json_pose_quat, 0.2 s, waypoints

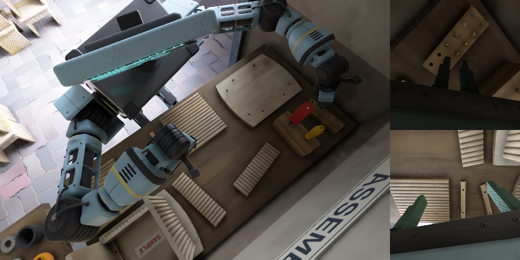R 403 -156 201, 0 0 -100, 0 -100 0, 110. L 698 406 97, 36 6 -93, 34 -94 7, 18. Base. Camera 556 -206 880, -26 22 -94, 77 64 -6
{"right": {"position": [0.403, -0.156, 0.201], "rotation": [0.000, 1.000, 0.000, 0.000], "gripper": 0.110}, "left": {"position": [0.698, 0.406, 0.097], "rotation": [0.002, 0.967, 0.175, 0.186], "gripper": 0.018}, "base": [0.000, 0.000, 0.000]}

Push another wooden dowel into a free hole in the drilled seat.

{"right": {"position": [0.403, -0.156, 0.200]}, "left": {"position": [0.719, 0.404, 0.082], "rotation": [-0.016, 0.973, 0.145, 0.179]}}
